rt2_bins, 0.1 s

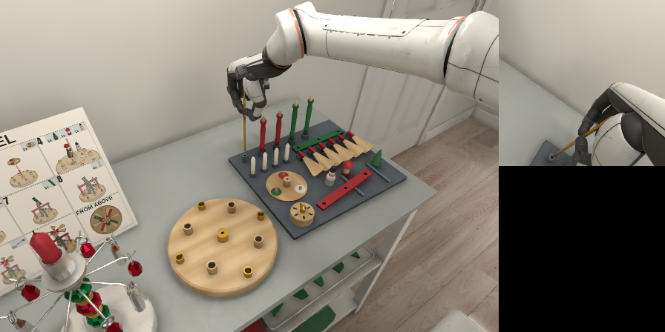R 772 47 183, 5 0 -100, 100 0 5, 0, tips 24 54 154, 27 76 156, 9 63 90, -14 58 81, -31 59 73. Base. Camera 188 417 644, 61 -40 -68, -55 -84 1

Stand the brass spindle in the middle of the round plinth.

0 117 138 137 128 128 128 254 128 128 128 128 128 128 128 128 128 128 128 128 128 128 128 128 128 128
